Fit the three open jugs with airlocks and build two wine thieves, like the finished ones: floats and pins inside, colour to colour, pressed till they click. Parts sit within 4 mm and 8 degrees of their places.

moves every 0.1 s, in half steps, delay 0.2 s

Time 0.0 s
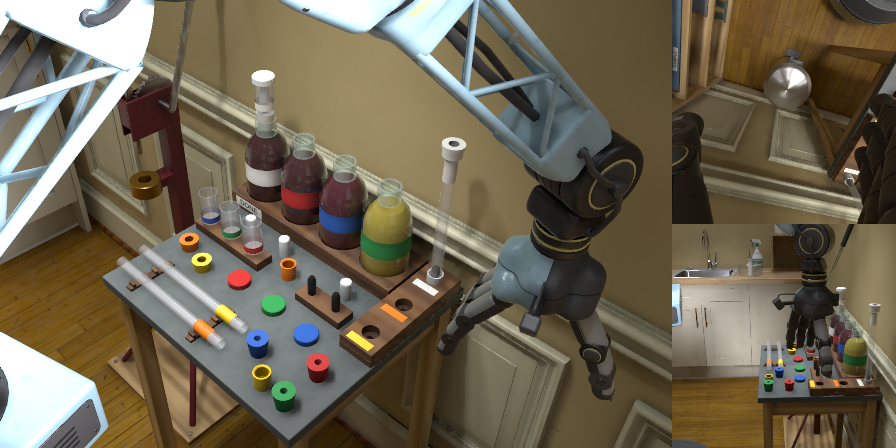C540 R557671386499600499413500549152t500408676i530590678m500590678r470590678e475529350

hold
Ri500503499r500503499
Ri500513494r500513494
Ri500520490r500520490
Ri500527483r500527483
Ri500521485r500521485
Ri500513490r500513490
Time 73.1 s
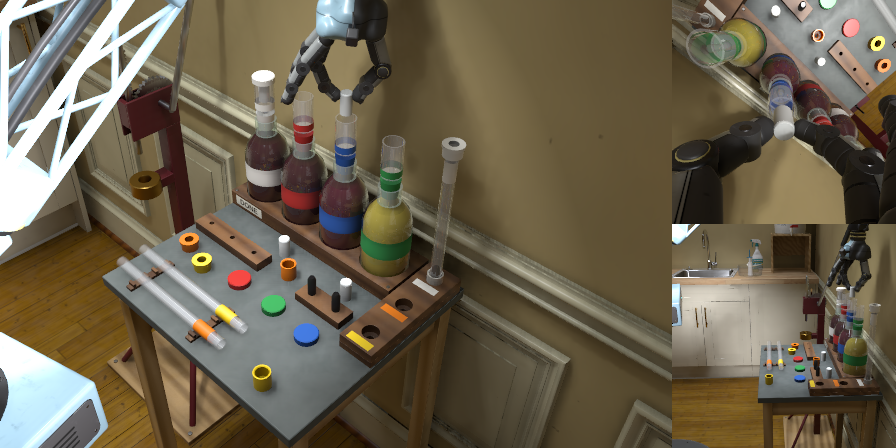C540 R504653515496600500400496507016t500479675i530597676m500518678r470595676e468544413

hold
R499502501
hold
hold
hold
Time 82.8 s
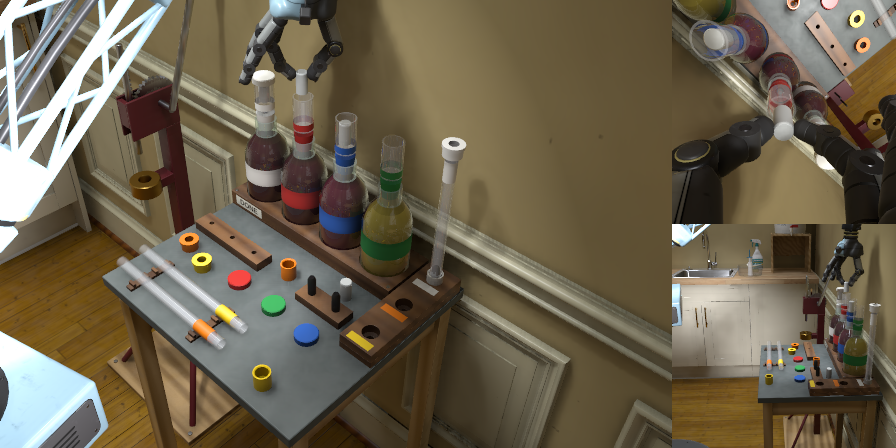C540 R484653533496600500400496498017t500479675i530598676m500519677r470596676e462549425

R504512499
R504522499
R501528499
R500532500
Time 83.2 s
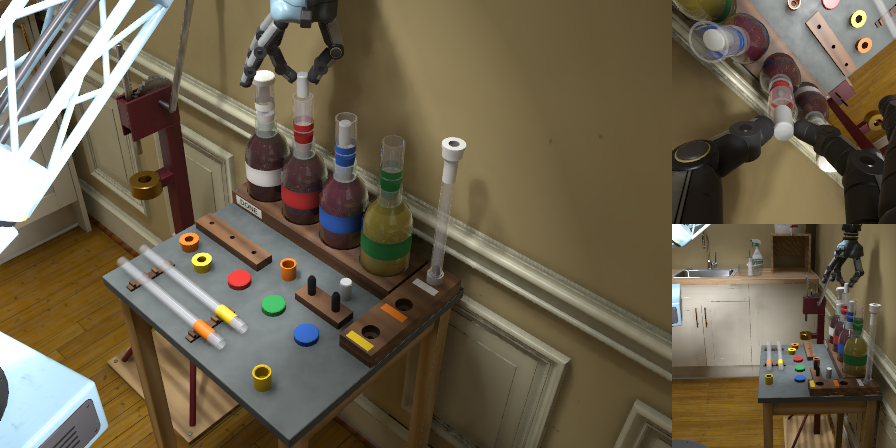C540 R485655533496600500400496498017t500479675i530598676m500519677r470596676e462549425

R500528500
R500518500
hold
hold
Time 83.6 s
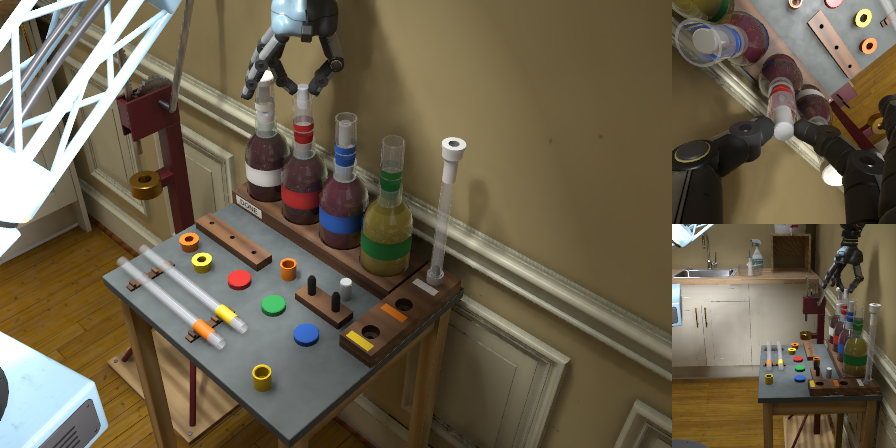C540 R485661533496600500400496498017t500479675i530598676m500519677r470596676e463551427

R500498500
Rt500505498m500492497r500499500
R500498500t500502499m500497499
Rt500499500m500501500r500501500
Rr500501500
R500498500t500499500m500501500
Rt500499500
R500496500t500497500m500503500
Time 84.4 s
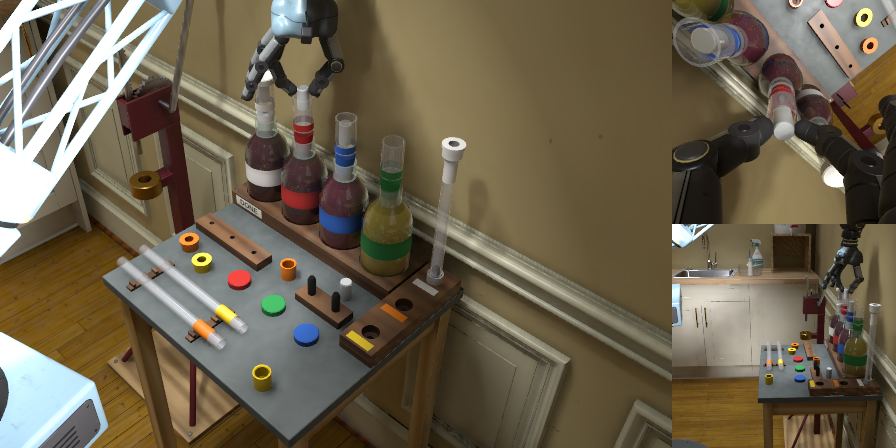C540 R485661533496600500400496498020t500477675i530598676m500521678r470596676e463551427

R499484493t500494500i500509495m500506500r500509495
R497474483500502500500i500515491r500516491
R491484455500506500500t500496500i500515490m500504500r500517490
R485510427500508500500i500514490r500516489
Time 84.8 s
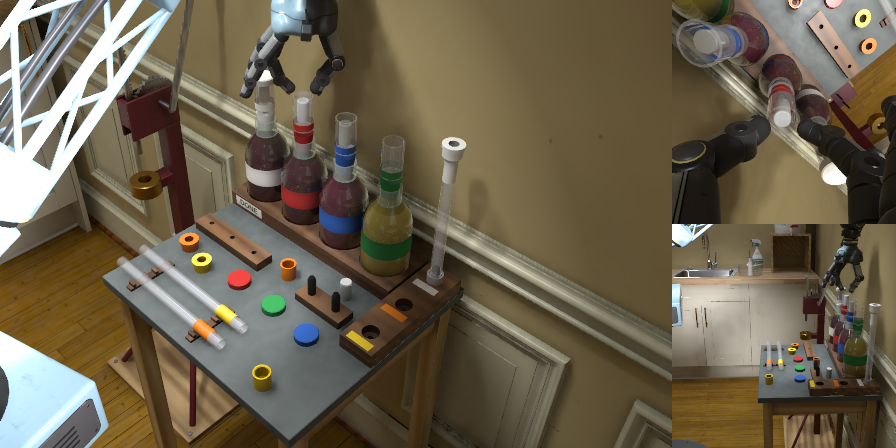C540 R484658532496600500400497499030t500473676i530605672m500526678r470604672e462549425

R488540404500514500500i500513490r500513490
R493562393500518500500i500510492r500510492
R502580392499522501500t500499500e509474453
R509586399499522501500e515486464
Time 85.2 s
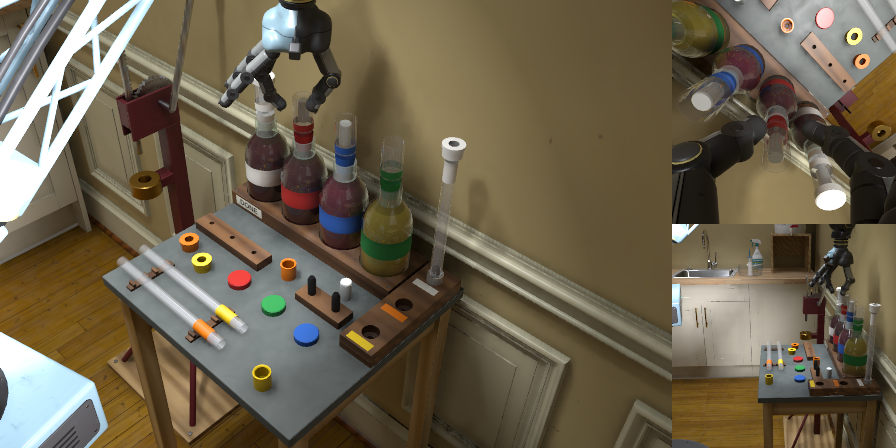C540 R482665514497600501400497508033t500471676i530622659m500527678r470622659e461539414

R519592409499524501500r500501499e520500480
R526596416499524501500i500501499e521508490
R535602425500524500500e530522498
R543606433500524500500
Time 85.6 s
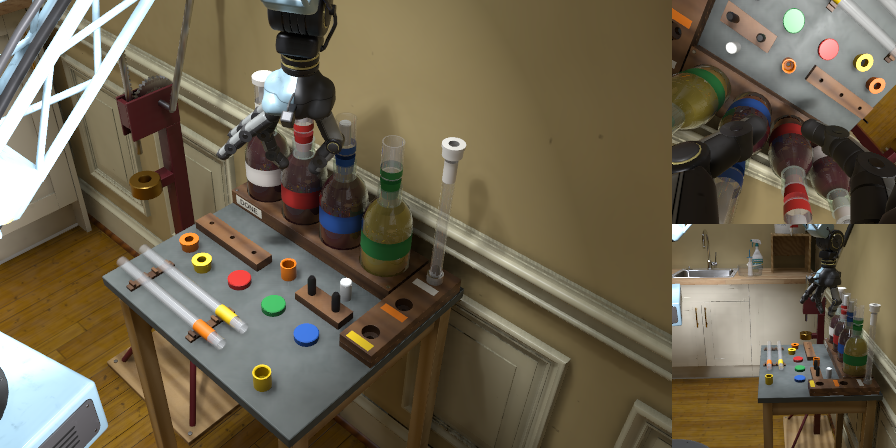C540 R485684494497600501403496525034t500470676i530624657m500527678r470624658e465538409

R553608443500524500500
R559606454500522500500r500502498
R560602467499518499500
R558594478499514499500
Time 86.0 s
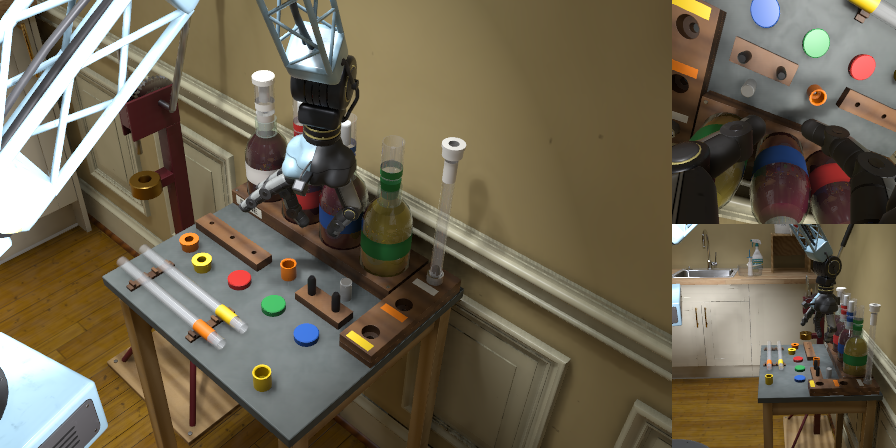C540 R495706482497600502409496541034t500470676i530625657m500527678r470623658e474547411

R542574488500508500500
R525550497501504499500
R511524500
R501508501
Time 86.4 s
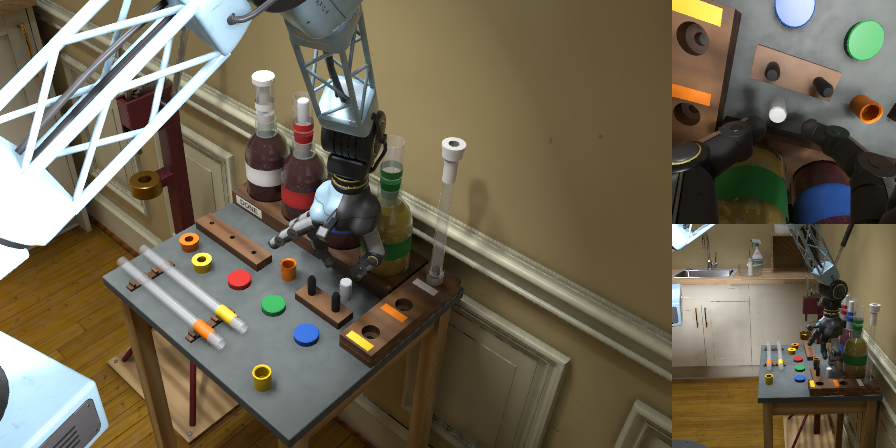C540 R504722478496600501412496548034t500470676i530625657m500527678r470623659e481558415

hold
hold
R499504501
R499512501
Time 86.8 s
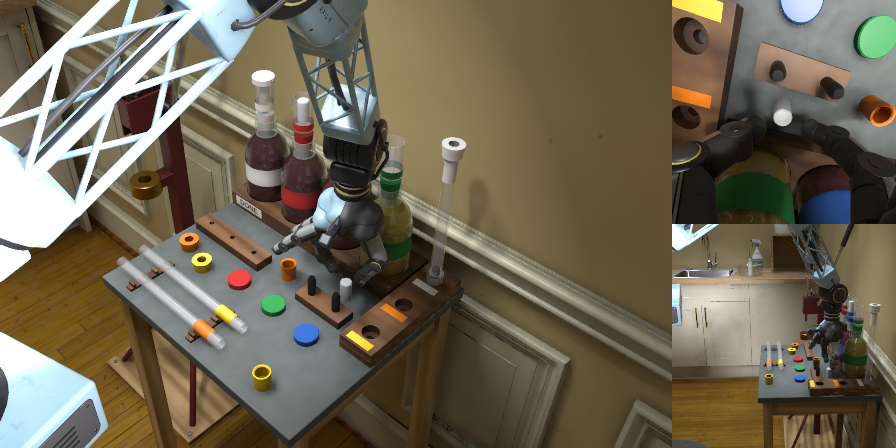C540 R505723479497600502412497548034t500470676i530625657m500527678r470623659e481559415

R500522500
R500528500
R500526500500502500500
R500520500
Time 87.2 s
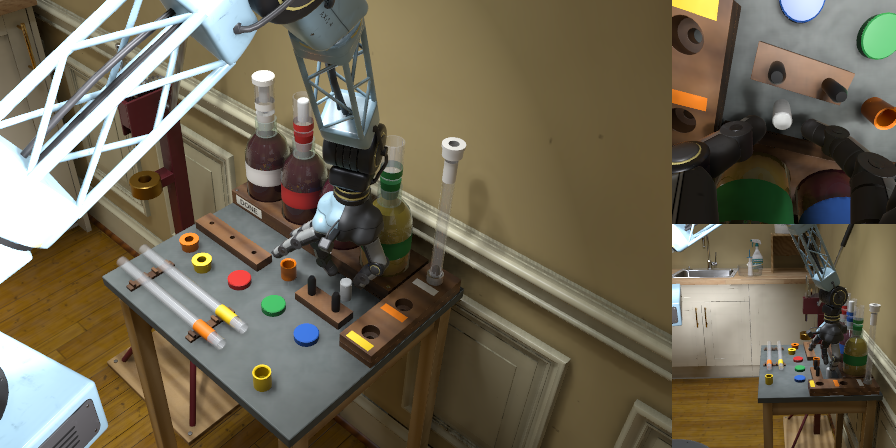C540 R505727479497600502412497548034t500470676i530625657m500527678r470623659e482562417

R500510500500500500500
hold
hold
hold
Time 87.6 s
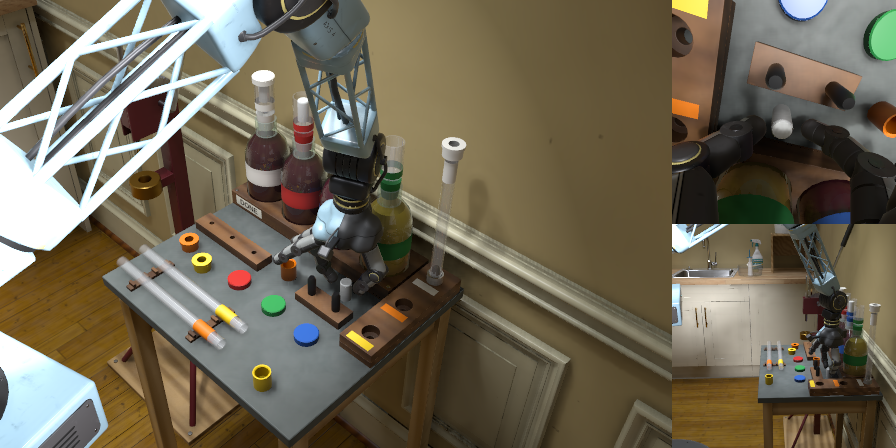C540 R505730479497600502412497548034t500470676i530625657m500527678r470623659e483564418

Rt500503500m500497500r500502498
R500502497t500506500m500493500
Rt500510500m500490500
Rt500501500m500498500
Rt500505499i500496504m500493498r500500499
Rt500501500i500500501m500498500r500503497
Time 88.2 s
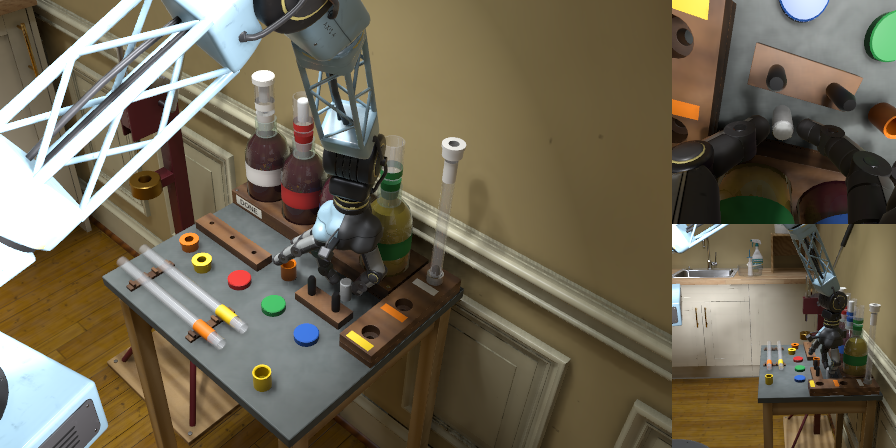C540 R505730479497600502412497548020t500476676i530625657m500520678r470622659e483564418

Rt500504499i500497502m500494498r500502498
R500494500t500507498i500495504m500490497r500499501
R500470500500498500500i500492506m500489496r500495504
R500440500500496500500t500507498i500494505r500493506
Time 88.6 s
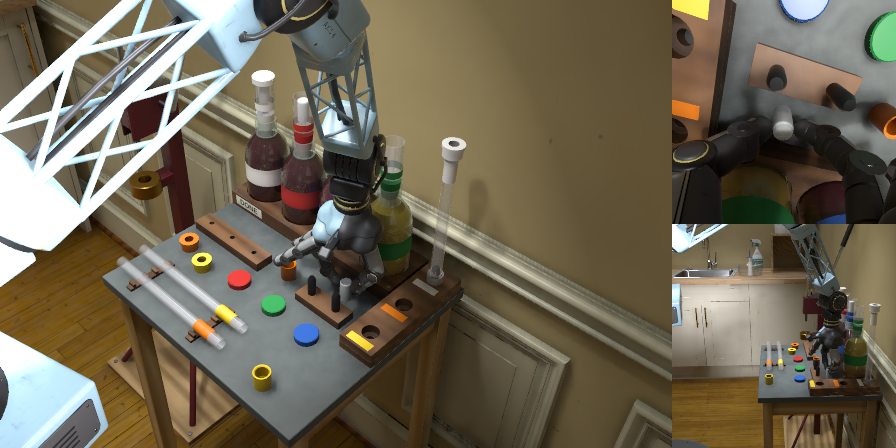C540 R505730479497600502412497548018t500477676i530620661m500519677r470620661e483564418

R501404501500492500500t500507498i500496503r500493505
R501378504500486500500i500498501r500494504
R504364504500482500500i500498501r500496502
R506360506499478501500i500497502
